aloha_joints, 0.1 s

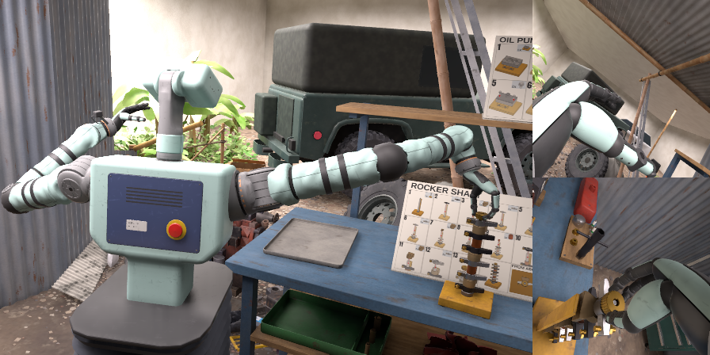R joints 81 116 -84 58 -148 122 -127, 204 -799 265, 0 0 -100, -75 -66 0, 18, tips 8 23 104, 24 53 105, 4 53 105. L joints 24 65 12 119 108 -19 63, 482 253 430, 22 -96 15, -89 -26 -37, 81, tips 13 10 103, 18 -89 104, 3 -89 105. Torso joints 240. Base. Camera -983 -385 633, 96 13 -26, 15 -99 5
[0.418, 1.131, 0.205, 2.081, 1.887, -0.335, 1.092, 1.00, 0.013, 0.010, 0.103, 0.018, -0.089, 0.104, 0.003, -0.089, 0.105, 1.415, 2.025, -1.470, 1.005, -2.589, 2.126, -2.217, 0.22, 0.008, 0.023, 0.104, 0.024, 0.053, 0.105, 0.004, 0.053, 0.105, 0.240, 0.000, 0.000, 0.000]

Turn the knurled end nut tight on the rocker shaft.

[0.419, 1.131, 0.203, 2.080, 1.886, -0.335, 1.092, 1.00, 0.013, 0.010, 0.103, 0.018, -0.089, 0.104, 0.003, -0.089, 0.105, 1.415, 2.019, -1.467, 0.994, -2.593, 2.128, -2.220, 0.04, 0.021, 0.057, 0.088, 0.017, 0.034, 0.097, 0.004, 0.041, 0.098, 0.240, 0.000, 0.000, 0.000]
